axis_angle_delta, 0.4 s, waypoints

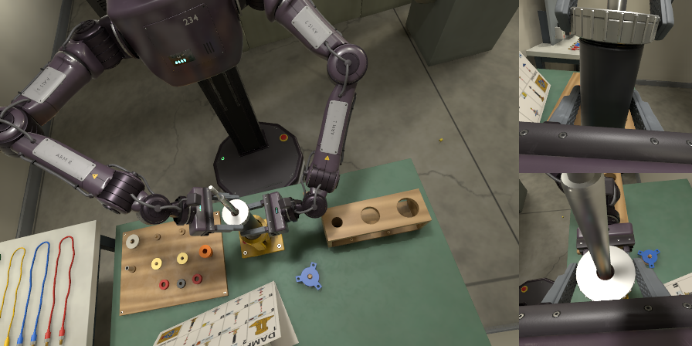R 546 -23 1017, 8 73 -67, 100 -10 1, 71. L 547 -25 929, -10 -99 -10, -99 10 -1, 60. Base. Camera 816 132 1745, -44 -8 -89, 25 95 -21

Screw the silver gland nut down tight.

right position: -0.2 0.0 0.0; rotation: 0.01 0.01 -1.00 48.3; gripper: 6.0
left position: 0.1 0.0 0.0; rotation: 0.06 0.45 0.89 0.7; gripper: 5.0
base: 0.0 0.0 0.0
